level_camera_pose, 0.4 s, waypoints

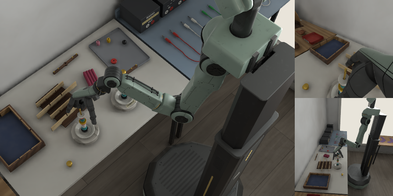R -256 1549 845, -13 88 -47, -88 12 46, 81, tips 20 -12 148, 20 124 149, 8 52 89, -13 49 80. Base. Camera 1726, 2 85 52, 100 -2 0
R436887461487588453412512546081t500500500i500500500m500500500r500500500 B500500500

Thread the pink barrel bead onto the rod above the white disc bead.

R436884468486588455413510548066t500513500i500492501m500500499
